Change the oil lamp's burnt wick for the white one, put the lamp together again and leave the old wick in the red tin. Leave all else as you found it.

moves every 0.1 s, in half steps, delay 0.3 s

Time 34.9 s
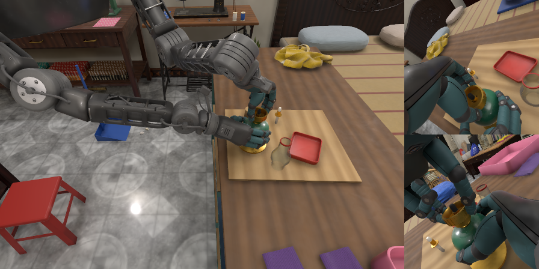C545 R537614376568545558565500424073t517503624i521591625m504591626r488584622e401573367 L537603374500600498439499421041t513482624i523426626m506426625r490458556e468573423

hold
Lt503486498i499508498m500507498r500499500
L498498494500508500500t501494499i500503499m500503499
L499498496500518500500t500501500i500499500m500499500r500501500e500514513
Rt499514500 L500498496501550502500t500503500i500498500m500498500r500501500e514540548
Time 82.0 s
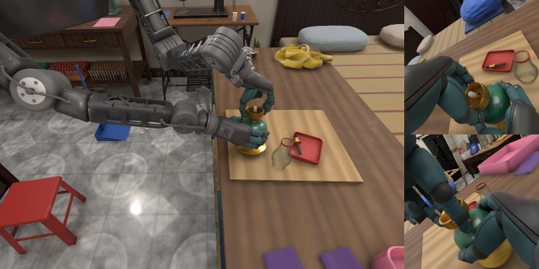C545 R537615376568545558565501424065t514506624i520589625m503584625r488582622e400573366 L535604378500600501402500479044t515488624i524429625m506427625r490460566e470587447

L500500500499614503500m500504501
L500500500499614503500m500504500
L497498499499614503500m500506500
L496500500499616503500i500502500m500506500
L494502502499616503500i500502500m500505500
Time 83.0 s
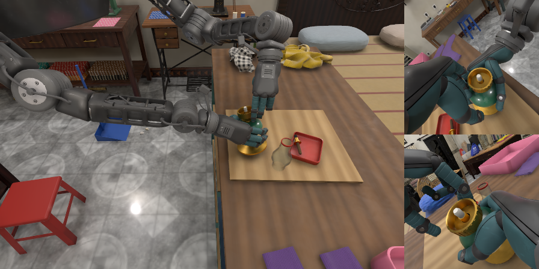C545 R537614378568545558565500424061t516505624i520580626m504582625r488582622e400574368 L536603378501600500539500592042t515487624i521417626m506442626r490460566e498570466

L496504508502550499500t501489499i504509501m500502498r500500498
Lt501484498i501511500m500501498r500500497
L498502505503506501500t501485497i501511500m500501499
L498500505t500488498i501512500m500502500r500500497
Lt500492498i501512499m500502500r500500497
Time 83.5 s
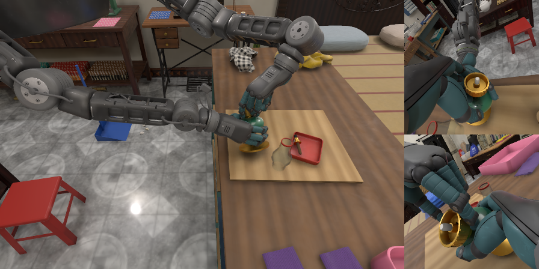C545 R538614377569545557564500423057t518509624i521579626m504582625r488582622e400574368 L536604378501600499588500547033t515480624i522412625m506451623r490460565e502560452

Lt500495499i501512499m500502500
Lt500496499i500511499m500502500r500500498
Rt498511499 Lt500502501i500507500m501492503r500499500
L501496502t500515502i501500500m501478505r500500503
L501494497t500525502i501495500m501461504r500500506
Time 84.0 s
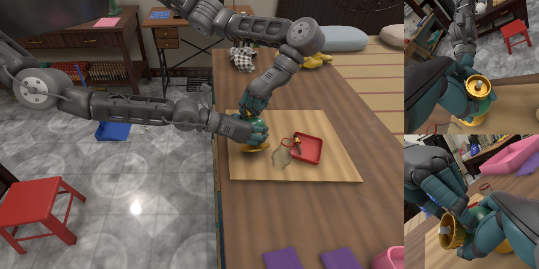C545 R538614378568545558565500424056t518510625i521580626m504582625r488582622e401574368 L535604378500600500589500546015t515467622i523418625m505456621r490460560e502560452

L500490496t500524502i501496500m501463504
L500486494i500498500m500467502
L499484492i500502500m500469500
Rt497508500i500496500 L502472489m500482499
Rt497507500 L502462489i500503500m500498500
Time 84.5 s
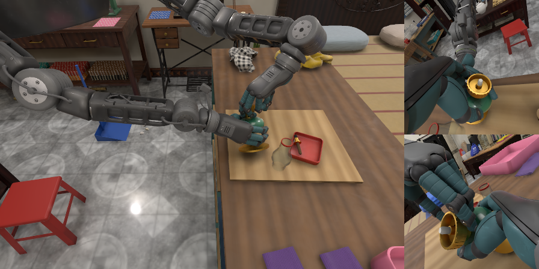C545 R538614377568545558565500424054t518512624i521580626m504582625r488581622e400573367 L536602377500600500589500546058t515490624i524410625m506425625r490460565e502559450

L501454491i500503500m500507501
L500454496i500501500m500509501
Rt496508499 L501460497
L500472500
L500484500
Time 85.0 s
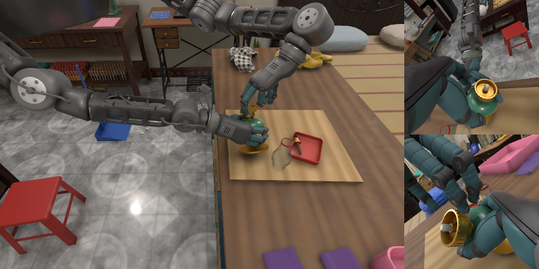C545 R537614377568545558565501424054t519512624i521581626m504582625r488581622e400573367 L536593375500600500589500546068t515494625i524413625m506409625r490460566e503555448

L499494498
hold
hold
R498502494 L500500500500492500500
R498496494 L500500500500480500500
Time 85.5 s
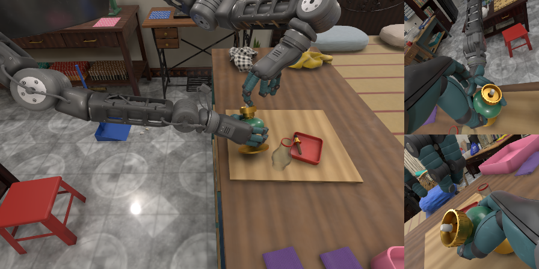C545 R537614377568545558565501424054t519512624i521581626m504582625r488581622e400573367 L536588375500600500589500546066t515494625i524413625m506412625r490460566e504553448

R499494496500500500500t496508500 L500500500500456500500
R502496499504502500500t497513499i500490499m500494500r500494500e501496491 L498502501500430500500
R505496502510504503500e505490490 L498502501499408498500
R505498502514504503500t500514499r500494500 L498502501499394498500
R507500502520506503500e511484494 L497500499498388501500e467560566
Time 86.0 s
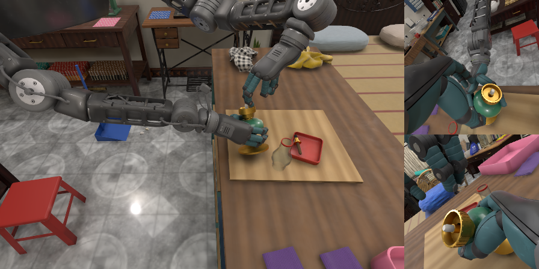C545 R537613376568545559565502424054t516512624i521581626m504582625r488581622e400573365 L536588375500600501576499566066t515494625i524413625m506412625r490460566e503560455

R507500502523508504500 L497500499496388501500
R507504502525508505500e515480494 L499500496498388501500
R508506504528508507500 L497500499500388500500e465538502
R507508502530508506500t502509499i499492499r500498499 L499500496498386501500
R505510507530508506500t503508499i499494499r500497499 L497502497498386501500
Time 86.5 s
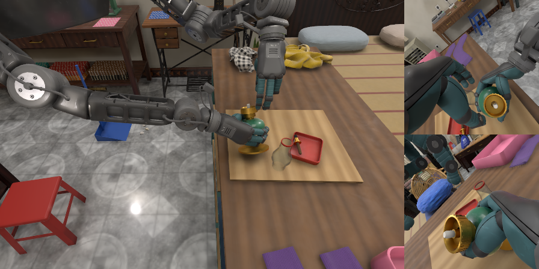C545 R539612377570537562560518422045t515517624i521578625m504576625r488575622e403569363 L536588375500600500487500599066t515494625i524413625m506412625r490460566e495575471

R503512509529508504500 L498502501500388500500
R504514511529508504500 L498500501502388499500
R503514509525508504500i500492500 L498498501502386499500
R504514511520506503500r498500501 L497500499502390499500
R501514515515504501500 L496500501502410499500
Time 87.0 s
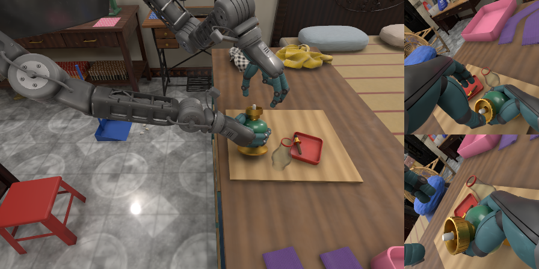C545 R541613377573523565553540425042t517519624i521578625m504576625r489573621e407564364 L536588375499600499408500539066t515494625i524413625m506412625r490460566e486581458

R499514513509502501500i499495500r498503501e512486508 L498498501502430499500e453488413
R497512516507500502500e509488507 L499498503501440502500e423492401
R496512512504500500500e506496511 L496502500501442502500e415482397
R496516512e504506516 L496504501503438501500e427464401
R497518514e501510519 L496502501503442501500e445454414
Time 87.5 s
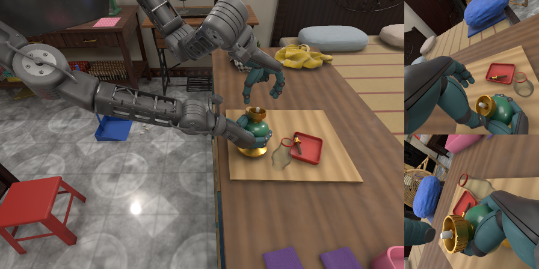C545 R542614377575517564550550429043t520519624i521577625m504576625r488572622e410560365 L537587374501600499410500457066t515494625i524413625m506412625r490460566e474578434

Rt495507499i500493499e499512513 L494502500503464501500
hold
hold
Rt494509499i500496500
hold
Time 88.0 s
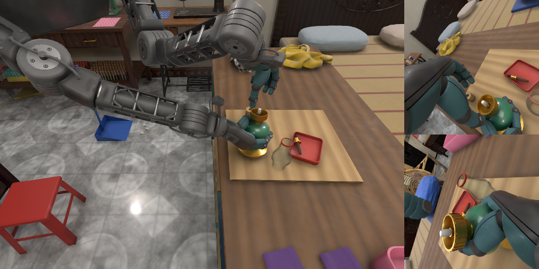C545 R543614376575516564549552430043t522519624i521577625m504576625r488572622e411560367 L536588374500600499437499422066t515494625i524413625m506413625r490460566e463571418

hold
L498502505
L496502508
hold
L496502506
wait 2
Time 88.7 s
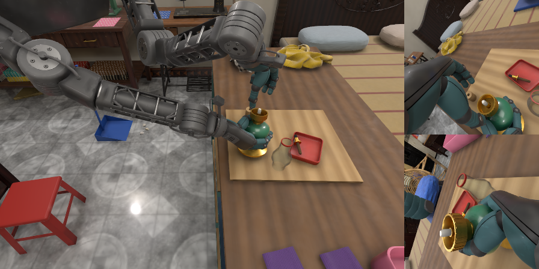C545 R543614376575516564549552430043t522519624i521577625m504576625r488572622e411560367 L536588374500600500437500422066t515494625i524413625m506413625r490460566e463571418

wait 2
Re501500502
R494514517
hold
Re499502498
hold
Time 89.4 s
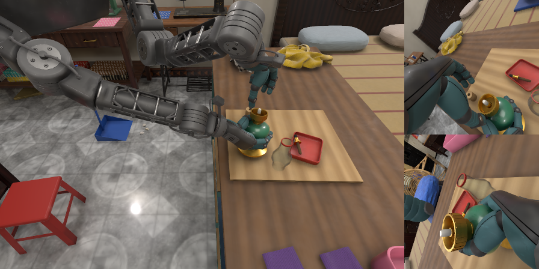C545 R543614376575516564549552430043t522519624i521577625m504576625r488572622e412559367 L536588374500600500437500422066t515494625i524413625m506413625r490460566e463571418

hold
R492512520
hold
R492510518
R495502510
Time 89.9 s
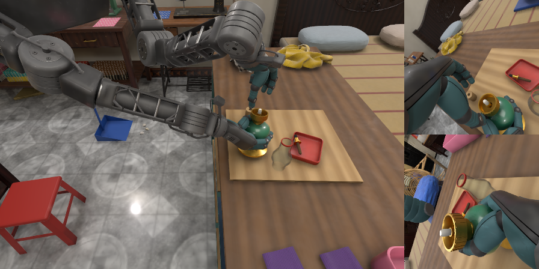C545 R543614376575516564549552430043t522519624i521577625m504576625r488572622e412558367 L536588374500600500437500422066t515494625i524413625m506413625r490460566e463571418

R499492503
R501486502
R502484499t500508499r500499500
R503486501501504497500
R504490505504506499500t506507500r500498499e503488497 L502500499
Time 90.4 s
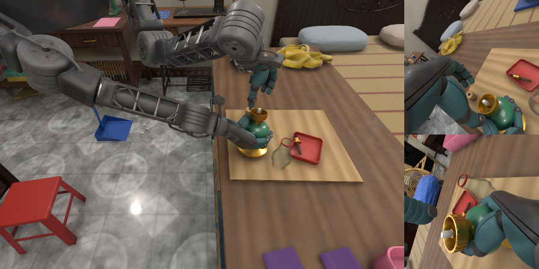C545 R543613376575516565549552430042t517519623i520577625m504576625r488574622e412556364 L535588375500600500437500422066t515494625i524413625m506413625r490460566e463571418

R506496511507510497500e501502508
R507500512509514497500
R506502515509514497500
R507504512509514497500t504507499r499501501
R507506512507510497500
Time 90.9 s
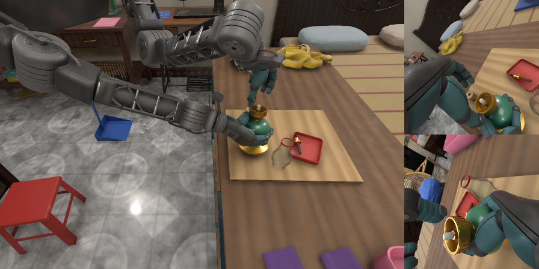C545 R543611378579511561546554430042t517520624i520578625m504576625r488573621e413555364 L535588375500600500437500422066t515494625i524413625m506413625r490460566e463571418

R505508509506508498500
R503510503
R502510499t504507499
R503508497
R504506499
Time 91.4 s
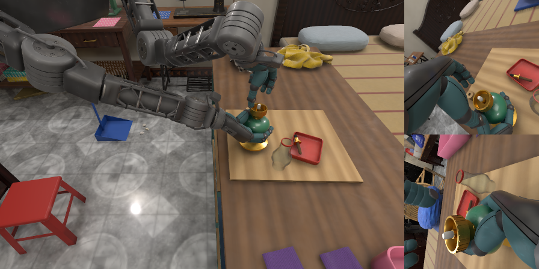C545 R544612380585504553541558430042t519521624i520578625m504576625r488574622e412559369 L535588375500600500437500422066t515494625i524413625m506413625r490460566e463571418

hold
hold
hold
R501502502499500498500t501503500i500497500 Le492498495
R500502500t499500500i499500500
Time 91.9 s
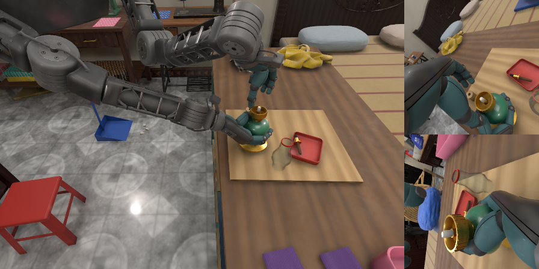C545 R544614380585504553541558430042t521521624i520578625m504576625r488573622e412560372 L535588375500600500437500422066t515494625i524413625m506413625r490460566e463571418

R497502499t500498500i500502500m500502500r500502500
R499502496t499496500i500504500m500505500r500505500
R499502496t498488500i501510500m500511500r500514500
R496502495t496472500i501523500m500522501r500525500
R496500495t495474500i502526498m500522501r500522500
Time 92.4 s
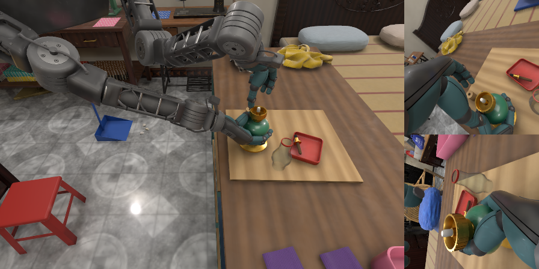C545 R544614380585503553542558430044t521519624i520581625m504576625r488573622e412561372 L535588375500600500437500422066t515494625i524413625m506413625r490460566e462571417

R495502493t496483499i502520495r500515499
R494502496i501508496r500508499
R494500496i500499501
R496500495498500501500i499496501r500503500
R497500497494498500500i499495502m500501500
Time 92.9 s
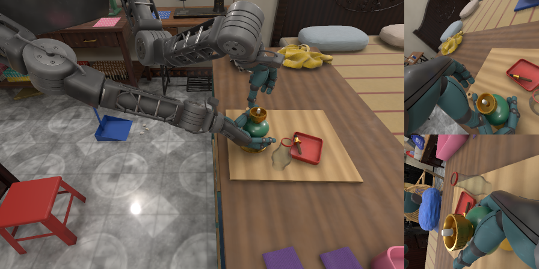C545 R543614379585503553542558430096t516491624i522609623m504602626r488600622e411561368 L535588375500600500437500422066t515494625i524413625m506413625r490460566e462571418

R496500501489494500500
R496500500485492499500e495504491
R494500496479492501500e495504487
R494500496475490501500
R495498498472488500500
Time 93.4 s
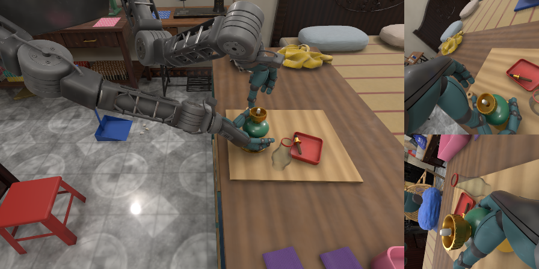C545 R542615378583507555544553428096t516491624i521604625m504603626r488604622e410560365 L535588375500600500437500422066t515494625i524413625m506413625r490460566e462571418

R495498498470488499500e494498483
R492498496468488499500
R492498495468488499500e493498481
R494496496468486499500e494496485
R494498496470486500500
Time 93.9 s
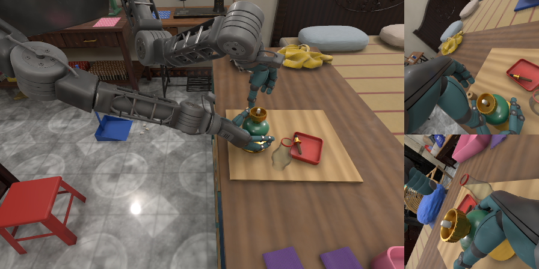C545 R540615377578521559551534421096t516491624i521603625m504603626r488604622e409559360 L535588375500600500437500422066t515494625i524413625m506413625r490460566e462571417

R494496496472488500500e496494484
R494494496474490499500
R495498498478492499500e494500489
R497496499481492501500
R497498499487494500500e496502495
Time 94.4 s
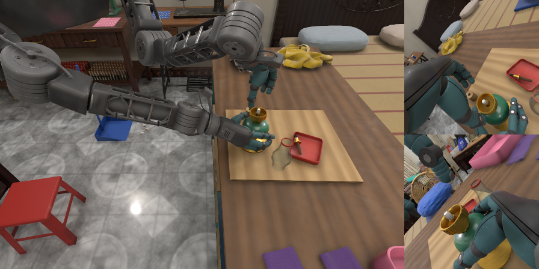C545 R538615376571536560560513421096t516491624i521603625m504603626r488604622e408558357 L535588375500600500437500422066t515494625i524413625m506413625r490460566e462571417

R499496498491496499500
hold
R500500500
hold
hold
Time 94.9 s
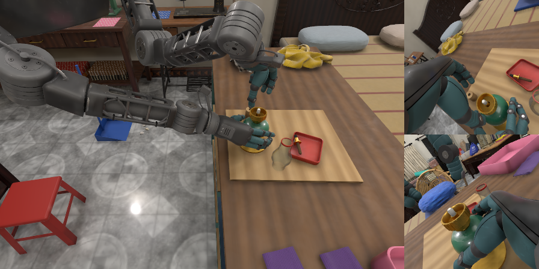C545 R537614376568545558565500424096t516491624i521603625m504603626r488604622e407557355 L535588375500600500437500422066t515494625i524413625m506413625r490460566e462571418

Rt499508501i500496501m500496500r500495500 L502506499t500497500i500506500m500505500
R498502501 L503512501e507506508
Ri500496500r500495500 L504522500t500497500m500505500e514510516
Rt500504500i500497500m500496500r500495500 L505530502t500496500e516512520
Rt500503500i500497500m500496500r500495500 L504536500e514512520
